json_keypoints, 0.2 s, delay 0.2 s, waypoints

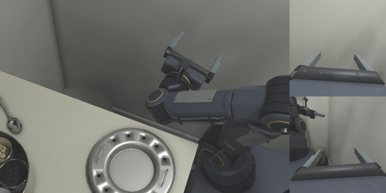R 267 -88 791, 33 94 -7, 93 -31 21, 110. L 250 350 924, 98 -16 -7, -17 -98 -10, 110. Camera -409 355 1746, 48 9 -87, 34 -94 10
{"right": {"points": [227.1, -200.5, 799.4, 206.8, -67.4, 777.1, 327.2, -107.8, 804.9]}, "left": {"points": [132.2, 368.7, 932.2, 239.7, 285.9, 917.1, 261.2, 413.4, 930.5]}}

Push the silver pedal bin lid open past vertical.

{"left": {"points": [139.4, 378.3, 917.2, 250.1, 315.1, 904.1, 265.0, 403.4, 913.4]}}
